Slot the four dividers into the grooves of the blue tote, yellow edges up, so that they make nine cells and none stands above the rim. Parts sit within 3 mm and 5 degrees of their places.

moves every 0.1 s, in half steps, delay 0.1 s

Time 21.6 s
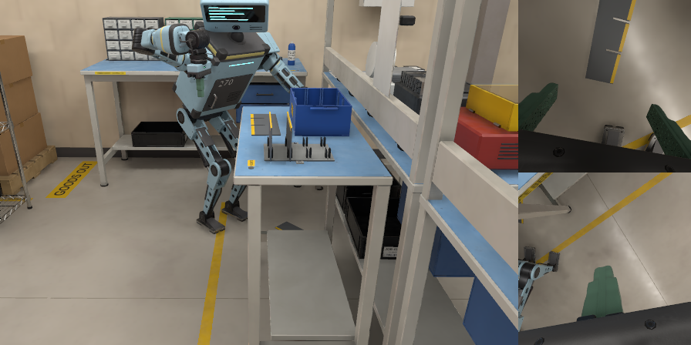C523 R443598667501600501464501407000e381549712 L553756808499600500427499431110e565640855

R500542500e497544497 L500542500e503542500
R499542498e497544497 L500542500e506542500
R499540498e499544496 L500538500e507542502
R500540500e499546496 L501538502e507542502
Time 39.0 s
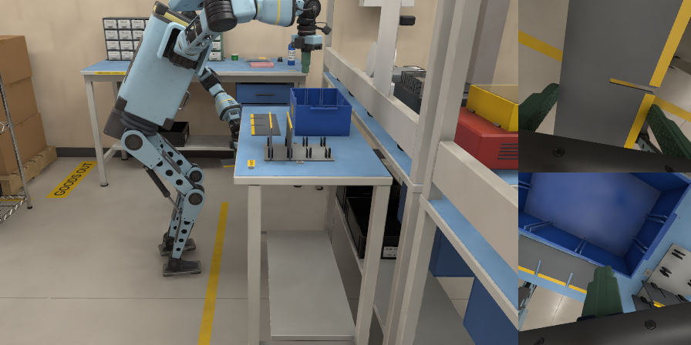C523 R544569638501600501563501423000e470516611 L472722796499600500523500403107e434615840

B497478527
B497480524
B497482521
B497484518
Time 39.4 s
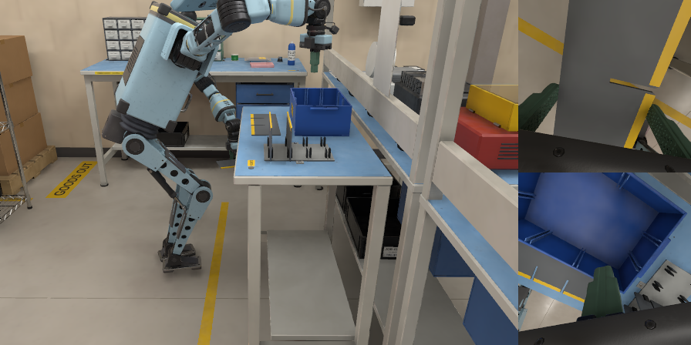C523 R552569640500600501569501428000e481516608 L467722793499600499531500405107e426615833

B498486516
B499489513
B499492510
B499494507
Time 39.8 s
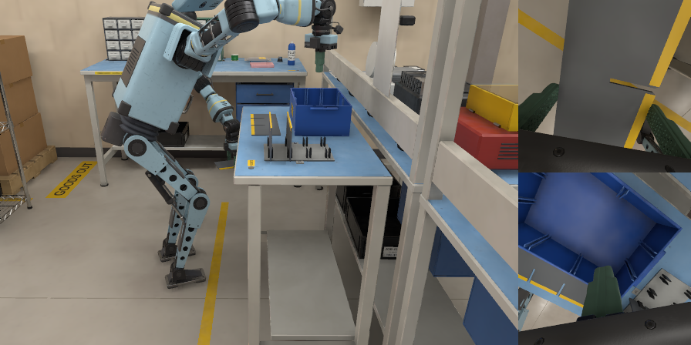C523 R556569642500600501572501431000e487516606 L465722790499600499535500406107e422615829

B499497504
hold
hold
hold
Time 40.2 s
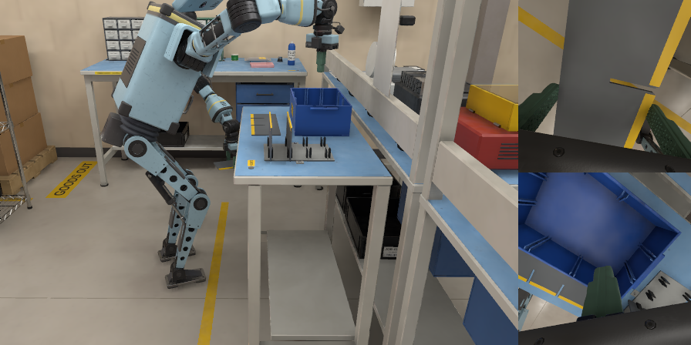C523 R557569642500600501573501432000e489516606 L464722790499600499536500407107e420615827

hold
hold
R500500500500500500540 L500490500
R500500500500500500540 L503476500
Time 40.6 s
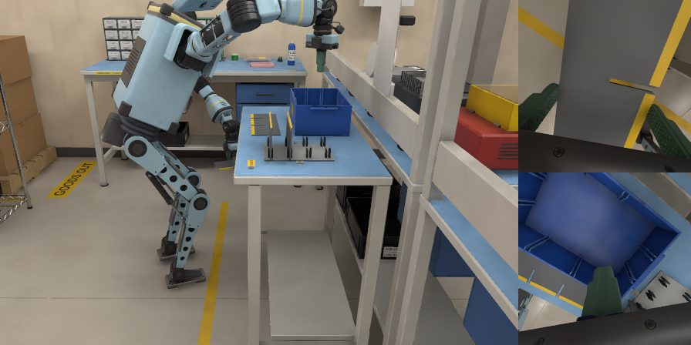C523 R557569643500600501573501432000e489516606 L464721790499600499536500407107e420615827

R500500500500500500540 L506456500
R500500500500500500529 L506436500
L508416501
L511400501
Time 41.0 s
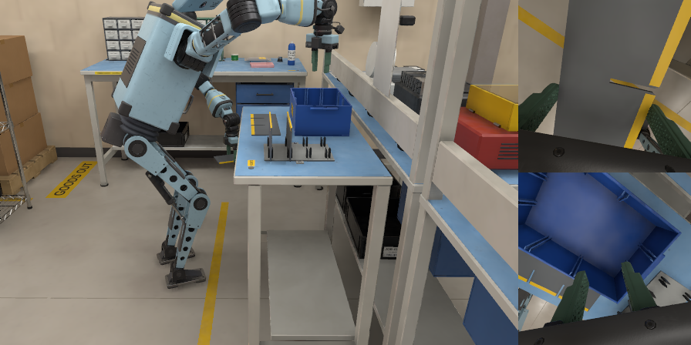C523 R557569643500600501573501432042e489516606 L465710790499600499536500407107e420611832

L510390499
L509390498
L511388498
L511388498
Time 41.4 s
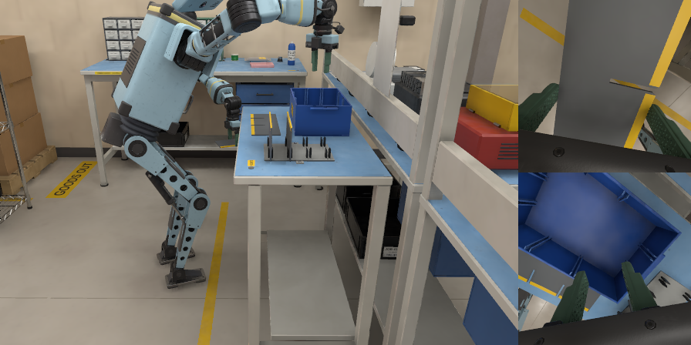C523 R557569643500600501573501432042e489516606 L468687790500600499536500407107e419601840

L510390499
L510390499
L510390499
L511388498
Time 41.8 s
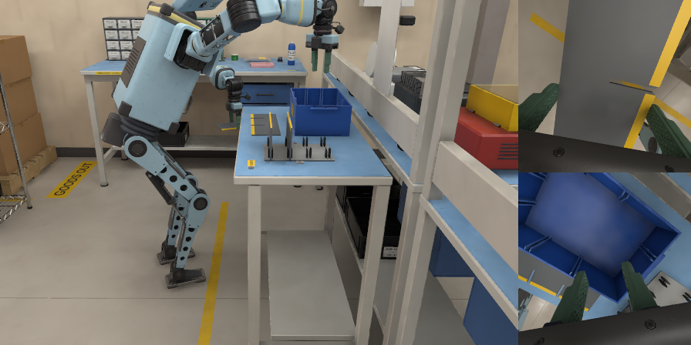C523 R557569643500600501573501432042e489516606 L470663790500600499536500407107e420591846

L511390501
L511388501
L511388498e519446510
L511388498
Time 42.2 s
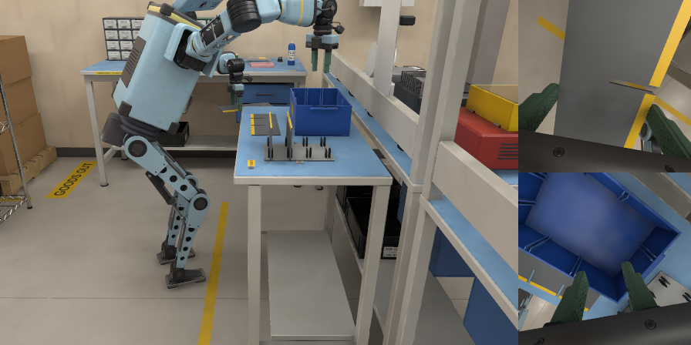C523 R557569643500600501573501432042e489516606 L473639790499600499536500407107e422582849

L511390498
L510390499
L511390498
L513392497
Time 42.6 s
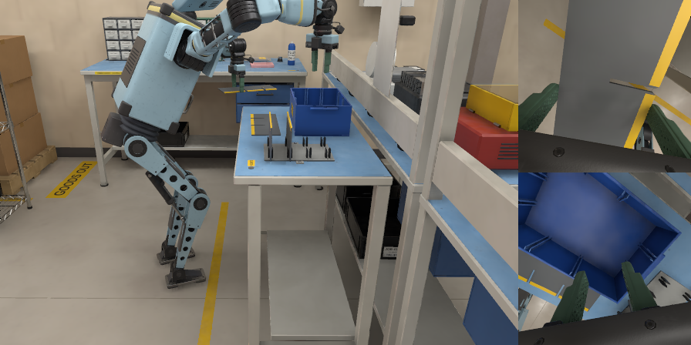C523 R557569643500600501573501432042e489516606 L475615790499600500536500407107e426570850

L515392490497500500500e524432495
L518394481496500498500e525420492
L522400467492500497500e528426483
L526408454489500496500e530432479
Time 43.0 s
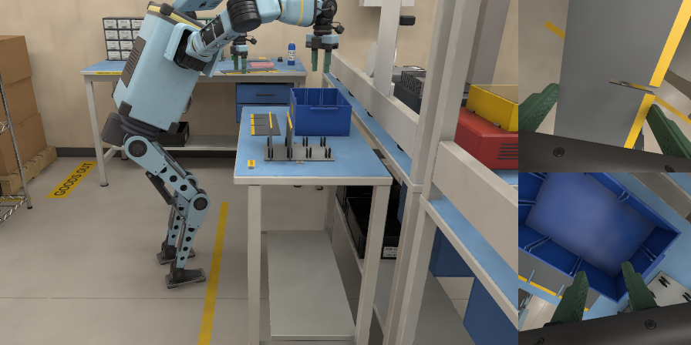C523 R557569643500600501573501432042e489516606 L479592787500600497536498407107e432556849

L531420438485500495500e536442471
L535434424482498492500e541462467
L539448413479498491500
R498500501 L539464408478500490500
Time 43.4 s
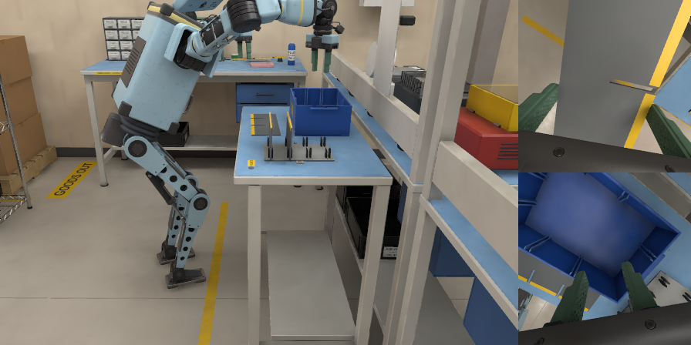C523 R557569643500600501573501432042e489516606 L486575773505599486537485408107e440544843

R494494511504504505500 L538478403478500490500
R484488524509508511500 L538488403476500491500
R473476548519514518500 L537494402475500490500
R460464570528520526500 L536496405477498488500e537510460
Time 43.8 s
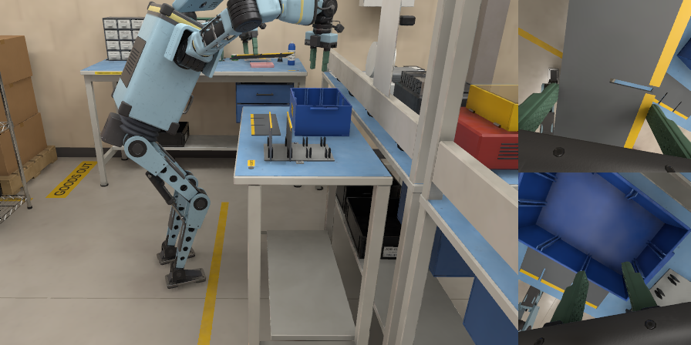C523 R555567646495600506570508429042e489516607 L494571752511595470535468412107e450544833

R450454586535524531500 L535498403477498488500e535512458
R447450591540526531500 L537498402477500488500e534512457
R448450593542528530500 L537498402475500490500
R450450594542528527500 L538498403476498491500
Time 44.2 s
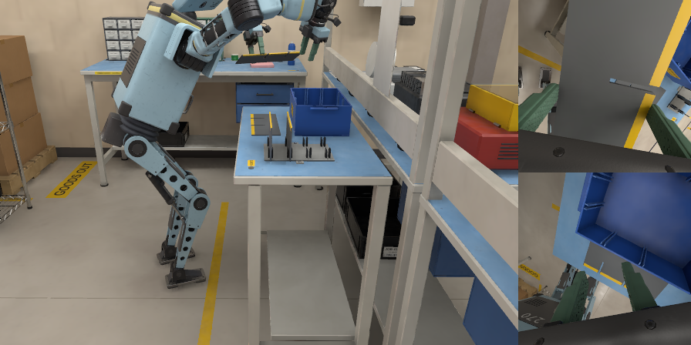C523 R544557665478591534551540424042e490515608 L501570731518587454532451419107e459546824

R453458592539524524500 L536498405478498490500
R456472586537522521500e497532476 L535496406477500488500
R462494578527516513500e502534477 L533496413478500490500
R470516566518510508500e505530485 L530498428482500492500
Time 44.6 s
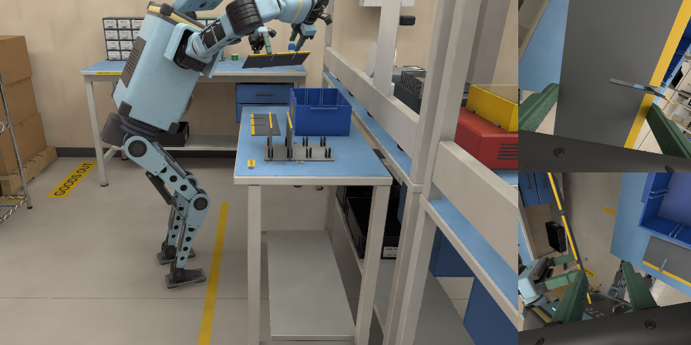C523 R534549683472575560529566431042e489518605 L509569710523577441529436429107e466551812

R481524548511506504500e509524492 L520498450488500492500
R488524529e507518496 L512502471493498495500
R495512512e504508499 L505500488496498498500
R498506504500500500500
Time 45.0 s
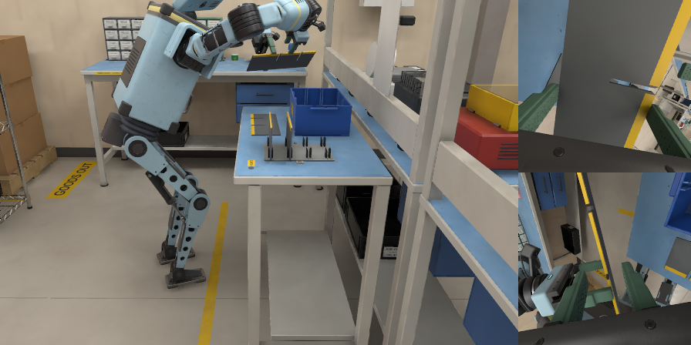C523 R531553692473570566525571435042e491523603 L513569701527571435527430434107e469553805

hold
R500500500
hold
hold
R497508508
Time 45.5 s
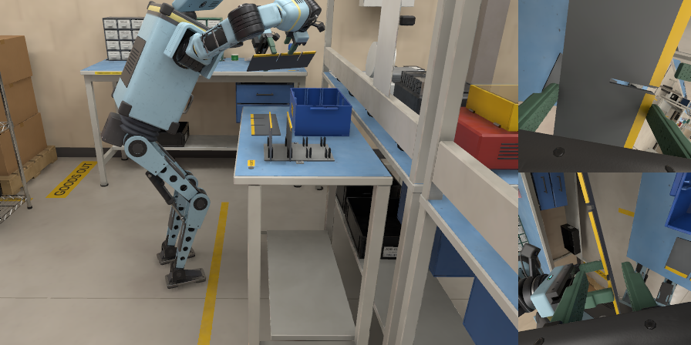C523 R530554692473570566525571434042e491523603 L513569701527571435527429435107e469553805

R495518518
R489532530
R488540537500498497500
R484544540
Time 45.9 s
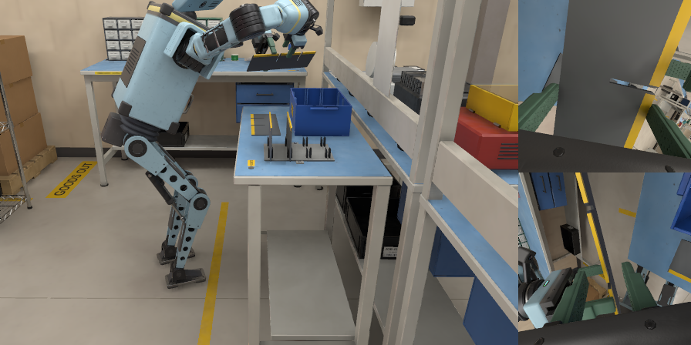C523 R529559697473570566526571435042e492523604 L513569701527571435527429435107e469553805

R486540539
R487534530
R490524522
hold
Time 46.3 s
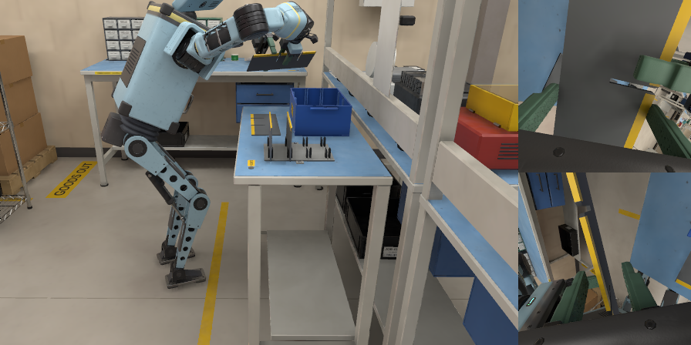C523 R526567705473571565527571435042e495523607 L513569701527571435527429435107e469553805

R498502504
R500500500
hold
R500500500500500500460
R500500500500500500460
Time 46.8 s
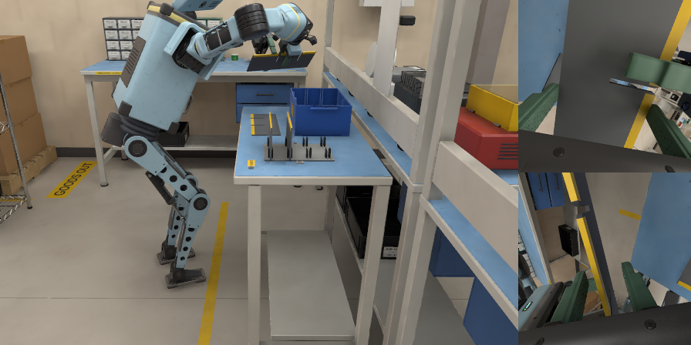C523 R525567705473571566527571435042e495523607 L513569701527571435527429435107e469553805

R500500500500500500464
hold
hold
hold
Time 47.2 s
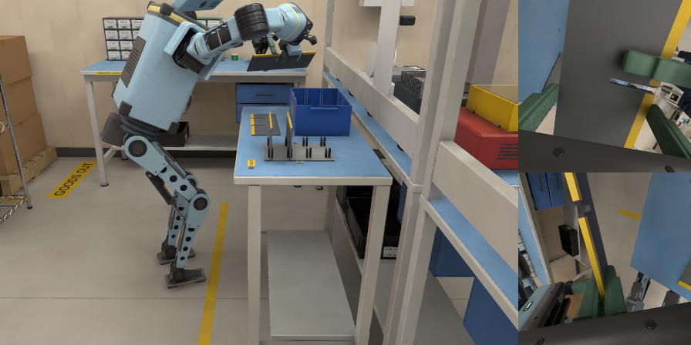C523 R525567705473570566527571435003e495523607 L513569701527571435527429435107e469553805

hold
R500500500500500500500
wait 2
L500500500500500500510
hold
L498494504
L495486512
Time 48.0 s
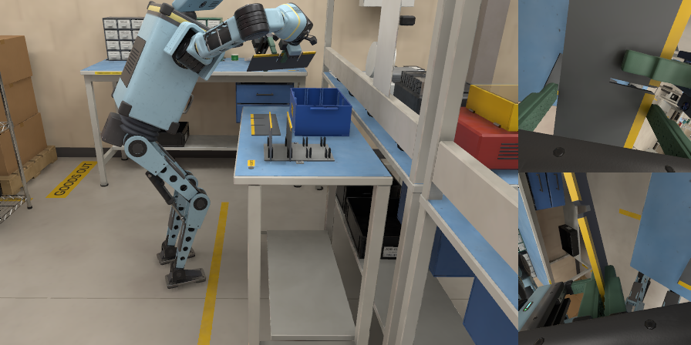C523 R525568705473570566527571435003e495523607 L513569701527571435527429435110e469553805

L490472525
L483456539
L476448558504500502500
L471450573512500505500
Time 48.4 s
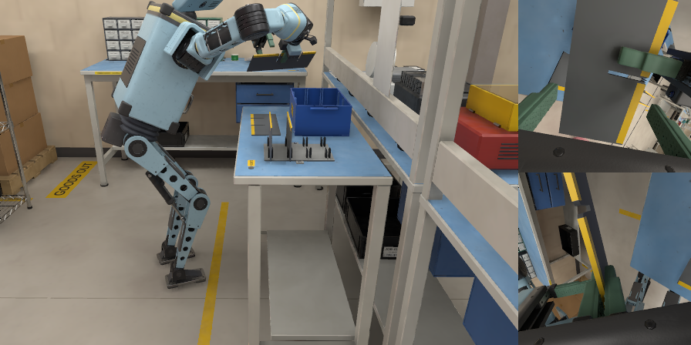C523 R525567705473570566527571435003e495523607 L510562707527571435527429435110e467551809

L467456587521500509500
L464466595530502513500
R503500495499498498500 L460474604539500517500
R509500486496492498500 L460480609544500517500
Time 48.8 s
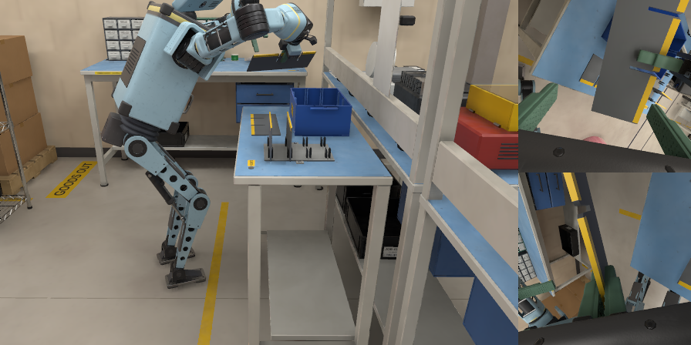C523 R525567705473570566527571435003e495523607 L503553727521583448531444423110e462542818

R518500471489482496500 L458482613547500520500
R532502454481470490500 L458482616547500520500e468442518
R545504436476458484500 L461480611545500519500e459432517
R556504422473450478500 L465480600541500517500e451422514
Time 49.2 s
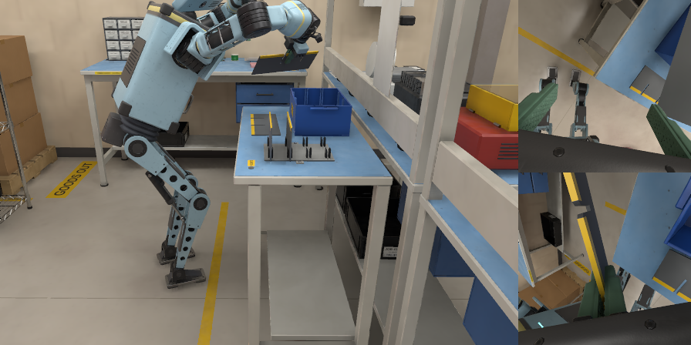C523 R531568698467578553542563434003e497521610 L494549751509597478537477410110e455530823

R562502416473446475500 L472486577533500514500e457436508
R567502412475444471500 L481490551522500510500e470460505
R568502414475444469500 L490494528512498505500e486480502
R571502414480444467500 Le494492500
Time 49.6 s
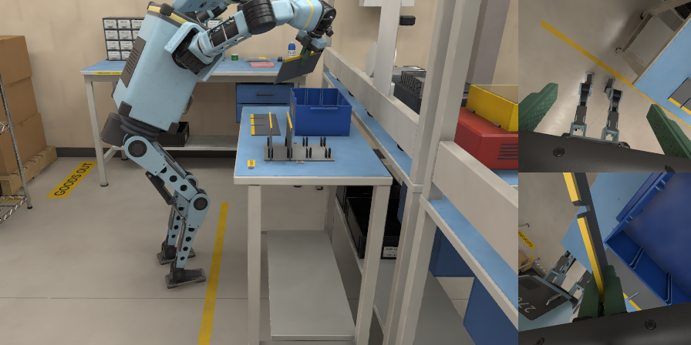C523 R544568680468591525575541448003e501519618 L489546765501600499538499407110e446518825

R571500414484444463500
R572502416487446464500
R567504425491450465500
R558514436495456470500
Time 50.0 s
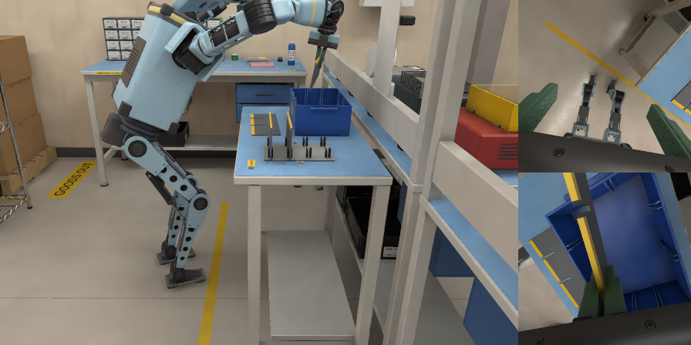C523 R559569662486599505597515481003e502519619 L488546766500600500538500408110e446517825

R543520455497468479500
R521524479498486489500
R506522495499496496500 L501500502
hold
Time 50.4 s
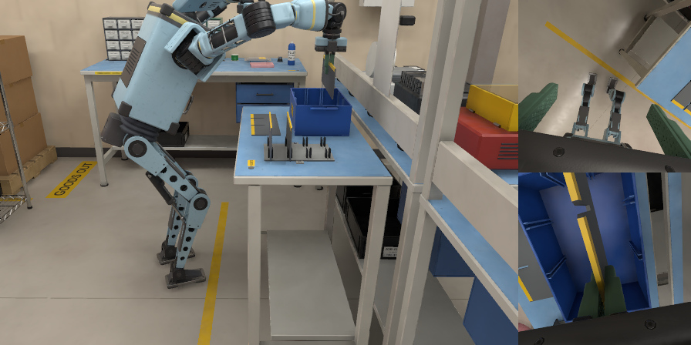C523 R566573655498600502600502499003e501522615 L488546766500600500538500408110e446517825

hold
hold
R501508502502500499500
R503516500
R502518499
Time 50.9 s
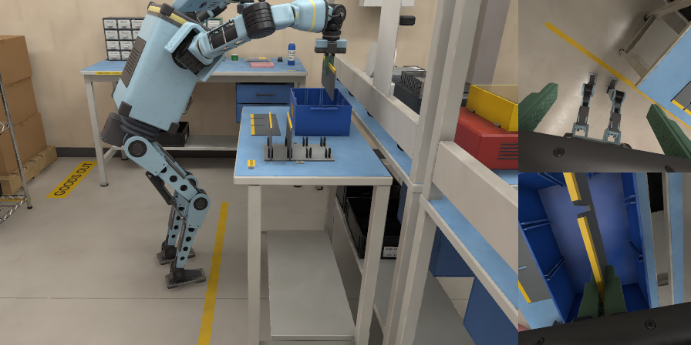C523 R567574655499600503600501500003e501522615 L489546766500600500538500408110e446517825

R502514499
R500512500
R500510500
R500506497
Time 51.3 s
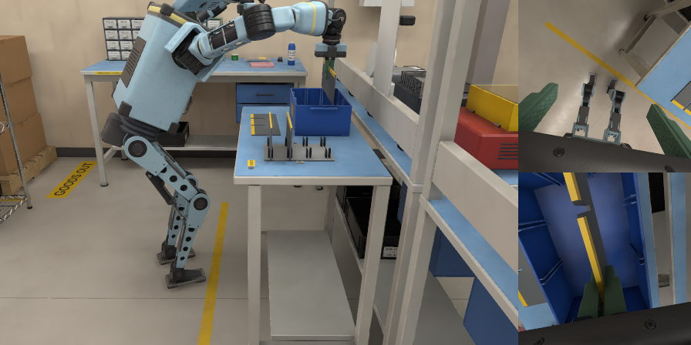C523 R567578655499600503600501500003e501524614 L489546766500600500538500408110e446517825

R500504494499502498500
R500504497497500500500
R500506500496500501500
R500512503496500501500
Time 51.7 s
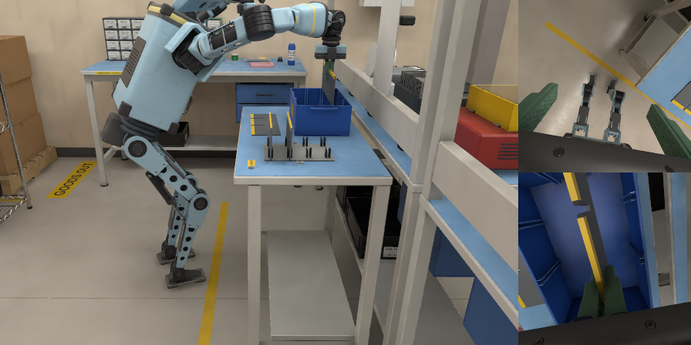C523 R567579654499600502600501499003e501524614 L489546766500600500538500408110e446517825

R500518503497500500500
R500524503
R501532502
R500544500
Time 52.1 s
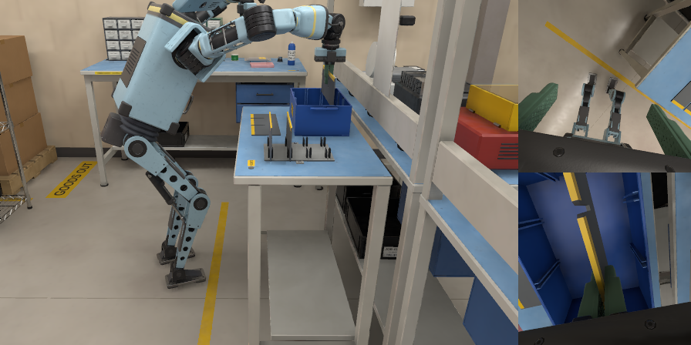C523 R567583655499600500600501499003e502525615 L489546766500600500538500408110e446517825

R500552500
R500556500
R500556500
R500552500
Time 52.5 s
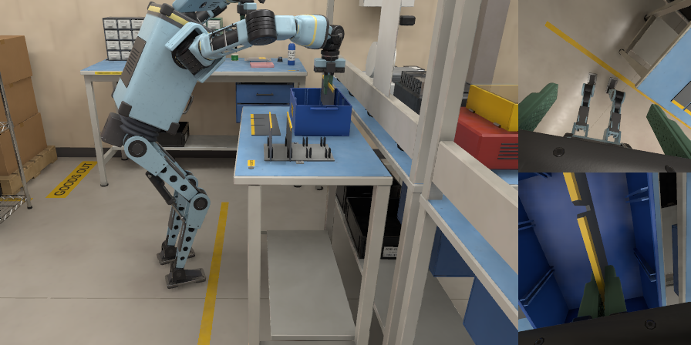C523 R567593655499600500600501499003e503528614 L489546766500600500538500408110e446517825

R500544500
R500536500
R500528500
R500522500
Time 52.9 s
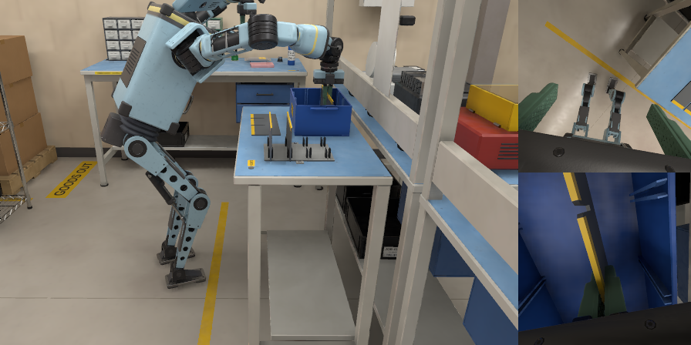C523 R567603655499600500600501499003e504531614 L489546766500600500538500408110e446517825

R500516500
hold
hold
hold
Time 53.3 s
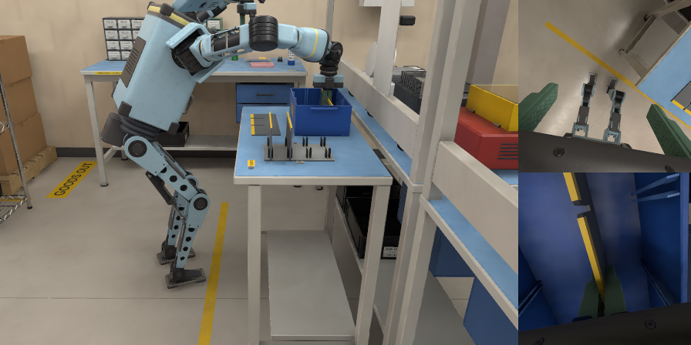C523 R567606655499600500600501499003e505532614 L489546766500600500538500408110e446517825

R500500500
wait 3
R500500500500500500540
R500500500500500500540
R500500500500500500540
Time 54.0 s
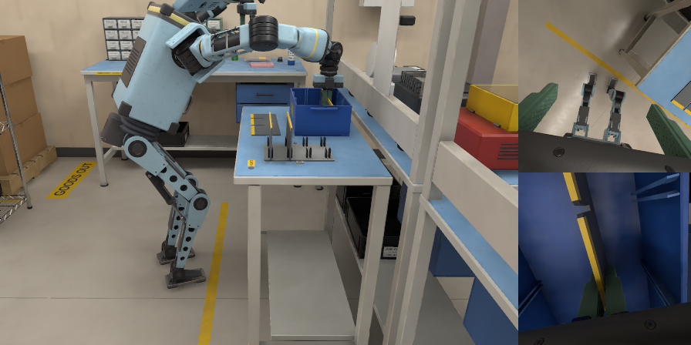C523 R567606655499600500600501499011e505532614 L489546766500600500538500408110e446517825

R500500500500500500539
hold
hold
hold
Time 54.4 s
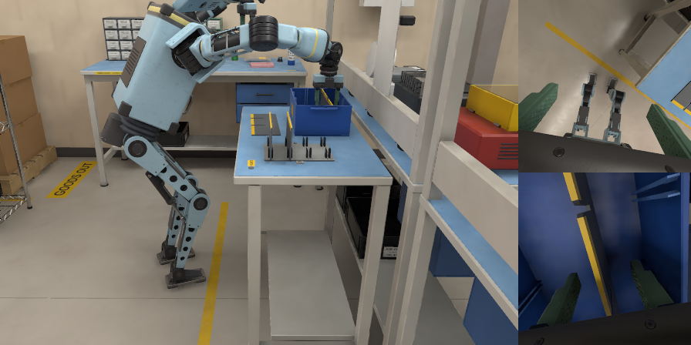C523 R567606655499600500600501499061e505532614 L489546766500600500538500408110e446517825

R500492500
R501480502
R501454502
R500430500
